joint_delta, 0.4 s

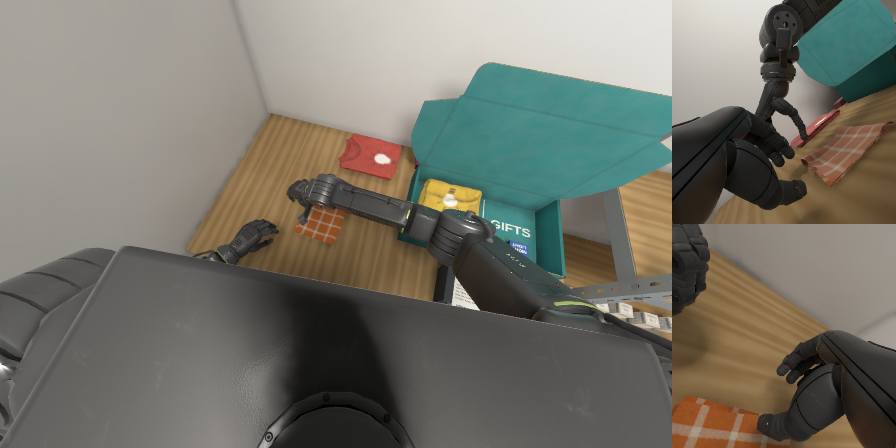R joints 47 2 -86 78 30 -45 26, 429 185 873, 4 6 -100, 52 85 7, 42, tips 12 12 104, 18 66 105, 3 67 105, -11 67 102, -23 69 92. L joints -44 41 -4 107 -10 26 37, 309 239 873, 54 -40 -74, -64 37 -67, 23, tips 13 -21 105, 18 -57 106, 3 -57 105, -11 -58 102, -24 -59 92. Torso joints 844. Base. Camera 111 13 1491, 40 7 -91, 18 -98 0

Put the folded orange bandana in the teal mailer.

R429498564541304361708503t500499500i500501500m500501500r500501500l500500500 Lt500500500i500500500m500500500r500500500l500501500 B500500500
